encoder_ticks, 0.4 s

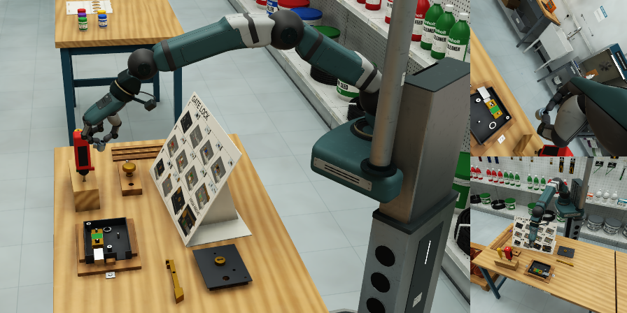R joints -54 49 59 33 -18, 492 609 288, 18 -7 -98, 36 93 0, 3, tips 17 32 108, 18 56 108, 6 45 63. Torso joints 695. Base. Camera -753 1470 1080, 59 -65 -48, -73 -69 3
1430,2610,2718,2427,1842,3,17,32,108,18,56,108,6,45,63,695,0,0,2048

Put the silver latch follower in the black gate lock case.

1430,2633,2744,2379,1841,0,17,40,102,22,45,101,6,45,63,695,0,0,2048
